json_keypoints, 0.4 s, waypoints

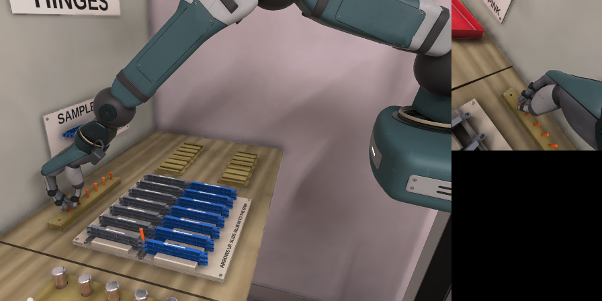R 712 278 41, 0 0 -100, 93 37 0, 0, tips 16 40 125, 24 54 126, 7 53 126. Base. Camera 215 647 414, 34 -85 -41, -92 -39 4
{"arm": {"points": [712.8, 278.7, 160.7, 703.2, 274.8, 40.7, 721.8, 282.2, 40.7], "thumb": [15.6, 39.6, 124.8], "index": [23.9, 54.0, 125.8], "middle": [6.6, 53.0, 125.7]}, "base": [0.0, 0.0, 0.000]}

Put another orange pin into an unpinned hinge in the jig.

{"arm": {"points": [712.0, 278.5, 163.6, 703.3, 274.8, 43.5, 721.8, 282.5, 43.6], "thumb": [15.6, 43.7, 122.8], "index": [23.7, 51.5, 125.5], "middle": [6.6, 50.8, 125.4]}, "base": [0.1, 0.0, 0.000]}
